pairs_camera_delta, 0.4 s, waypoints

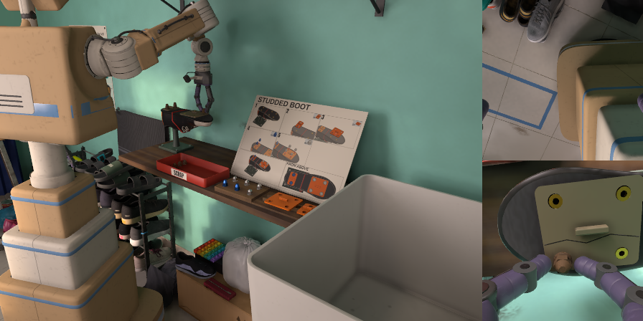R -146 -205 1479, 0 94 35, -66 -26 71, 19, tips 0 -18 146, 0 18 147. L -743 9 1518, 0 94 35, 97 9 -24, 126, tips 0 75 146, 0 -74 147. Base. Camera 1269, 0 -94 -35

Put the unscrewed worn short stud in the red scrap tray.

R: position x=+1 y=+0 z=+0 rotation rx=-0.3 ry=+50.3 rz=+18.9 thumb thumb_x=+0 thumb_y=+0 thumb_z=+0 index index_x=+0 index_y=+0 index_z=+0 | L: position x=+0 y=+0 z=+0 rotation rx=+0.0 ry=+0.0 rz=-0.1 | base forward=+0 left=+1 turn_left=+0.0
